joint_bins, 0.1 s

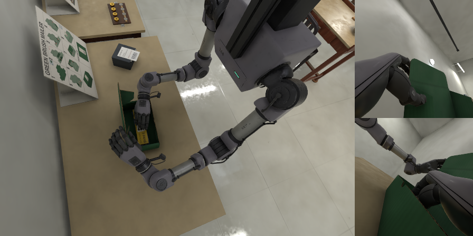R joints -3 -8 103 69 -69 -77, 451 4 836, 31 64 -71, 28 65 71, 0, tips 15 51 122, 21 57 127, 5 53 127, -11 47 122, -28 48 109. L joints 22 9 76 126 -70 -66, 560 62 1016, 9 -99 -9, -38 5 -92, 66, tips 18 -4 124, 24 -89 125, 5 -81 125, -14 -81 122, -35 -82 109. Torso joints 454. Base. Camera 571 309 1718, -31 -29 -91, -89 43 17

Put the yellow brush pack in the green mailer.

128 128 128 128 128 128 1 128 128 128 128 128 128 128 128 128 128 128 128 128 128 128 130 128 125 130 123 124 215 128 128 128 128 127 128 128 128 128 128 128 128 128 128 128 128 128 128 128
